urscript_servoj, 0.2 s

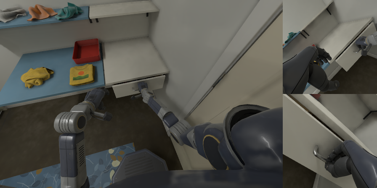R joints 9 25 -29 46 -44 -14 62, 654 -158 665, 41 -1 -91, 91 1 41, 0, tips 15 40 123, 20 49 123, 4 49 122, -12 52 121, -28 53 109. L joints -22 -1 9 129 6 -70 -6, 438 83 922, 32 -12 -94, -88 32 -34, 63, tips 14 -8 124, 21 -85 126, 4 -86 125, -13 -86 122, -27 -88 109. Torso joints 557. Base. Head -15 55. Camera 101 -28 1408, 55 -14 -82, -26 -97 -1
servoj([0.1548, 0.4304, -0.5059, 0.8096, -0.7760, -0.2499, 1.0738]) # right
rq_move(255) # right
set_thumb([0.015, 0.040, 0.123]) # right
set_index([0.020, 0.049, 0.123]) # right
set_middle([0.004, 0.049, 0.122]) # right
set_ring([-0.012, 0.052, 0.121]) # right
set_little([-0.028, 0.053, 0.109]) # right
servoj([-0.3863, -0.0221, 0.1579, 2.2434, 0.1126, -1.2273, -0.0980]) # left
rq_move(88) # left
set_thumb([0.014, -0.008, 0.124]) # left
set_index([0.021, -0.085, 0.126]) # left
set_middle([0.004, -0.086, 0.125]) # left
set_ring([-0.013, -0.086, 0.122]) # left
set_little([-0.027, -0.088, 0.109]) # left
set_torso([0.557])
set_base([0.000, 0.000, 0.0000])
set_head([-0.2608, 0.9606])

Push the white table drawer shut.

servoj([0.1445, 0.4593, -0.4979, 0.7851, -0.7678, -0.2417, 1.0851]) # right
set_thumb([0.020, 0.070, 0.108]) # right
set_index([0.020, 0.039, 0.117]) # right
set_middle([0.004, 0.047, 0.121]) # right
set_little([-0.028, 0.050, 0.108]) # right
servoj([-0.3862, -0.0225, 0.1580, 2.2426, 0.1129, -1.2263, -0.0982]) # left
rq_move(89) # left
set_thumb([0.015, -0.008, 0.124]) # left
set_index([0.021, -0.085, 0.125]) # left
set_base([0.000, 0.000, -0.0006])
